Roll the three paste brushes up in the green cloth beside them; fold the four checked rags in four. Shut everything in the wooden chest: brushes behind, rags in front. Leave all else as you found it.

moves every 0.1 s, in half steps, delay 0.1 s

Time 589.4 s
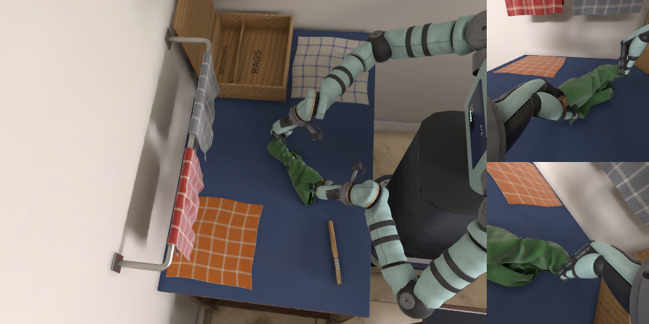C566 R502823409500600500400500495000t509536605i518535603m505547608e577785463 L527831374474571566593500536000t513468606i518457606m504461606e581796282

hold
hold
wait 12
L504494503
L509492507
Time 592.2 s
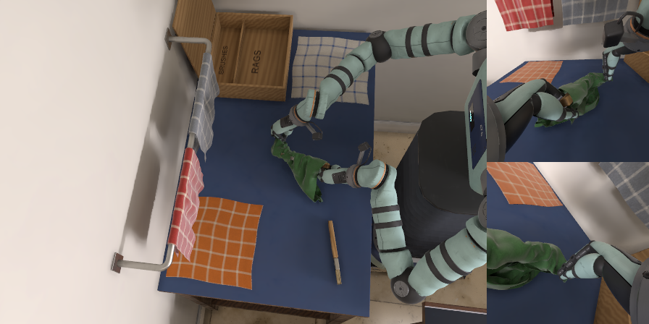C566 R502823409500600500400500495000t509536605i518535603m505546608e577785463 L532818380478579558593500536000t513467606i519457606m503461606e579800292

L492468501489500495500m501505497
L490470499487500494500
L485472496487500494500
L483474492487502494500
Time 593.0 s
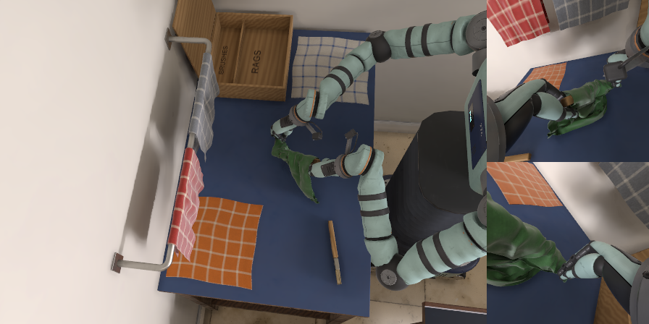C566 R502823409500600500400500495000t509536605i518535603m505547608e577785463 L524808377487590542593496535000t513467606i518456606m504461606e569795299

L482476488487500494500t501483494
L482478488487500492500e477474509
L480486486489500493500e480476503
L480494484493500493500
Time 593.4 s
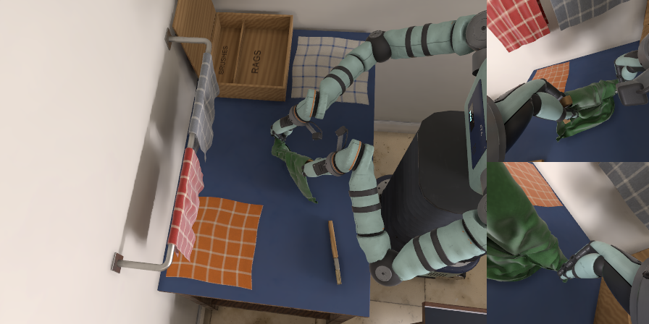C566 R502823409500600500400500495000t509536605i518534603m505547608e577785463 L519805374493594533593494536000t513467606i518457606m504461606e565790301

L482498482495500493500
L481502480495502493500
L479504480495502493500
L479504480497500492500
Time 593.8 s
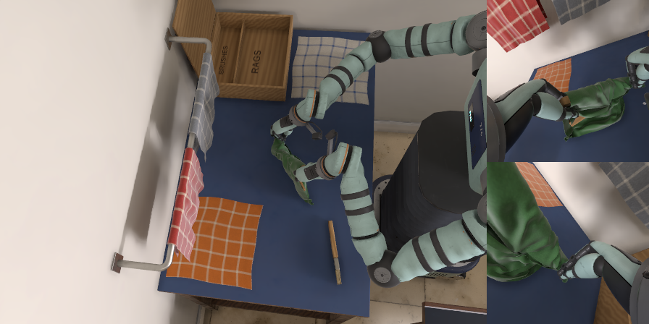C566 R502823409500600500400500495000t509536605i518534603m505547608e577785463 L515807370499595531593490535000t513467606i518457606m504461606e564788300

L481504480495500493500
L481506480495500493500
L479506480497500492500
L479506480497502494500
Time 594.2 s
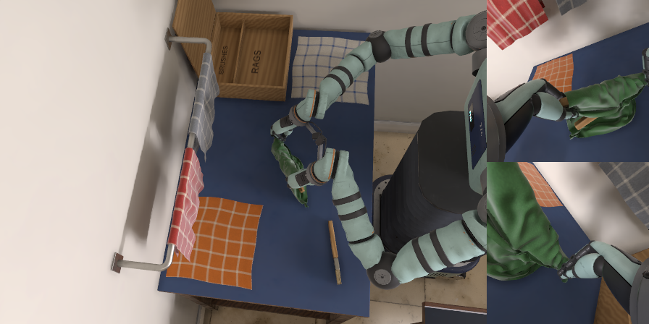C566 R502823409500600500400500495000t510537605i518535603m505547608e577785463 L510809366505596528592485535000t513467606i518457606m504461606e563786298

L482508482495502495500
L484510482495500495500
L486514486497500494500
L489518489499500494500
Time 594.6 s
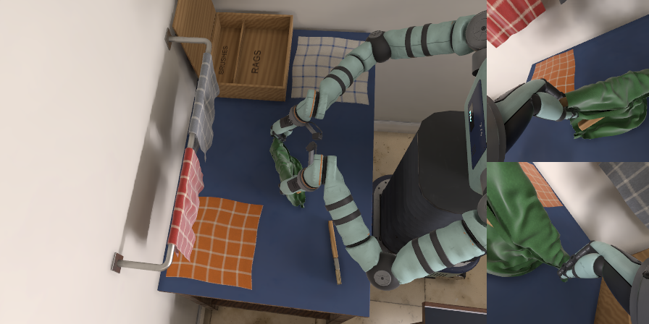C566 R501823409500600500400500495000t510537605i518535603m505548608e577785463 L507812362510596526592481535000t513467606i518457606m504461606e563785298

Rt505521492 L489522493499500494500
L489524493499500496500
L491524493499500496500
L491524493499500494500
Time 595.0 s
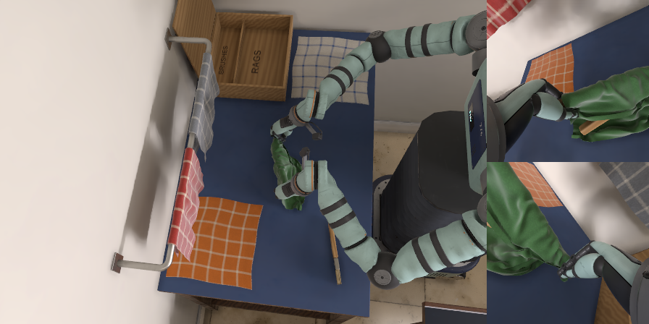C566 R502823409500600500400500495000t510538605i518535603m505548608e577785463 L504819361515596526591477534000t513467606i518457606m504461606e563786299

L491522493
L491520493499500496500
L495516493
L497510494
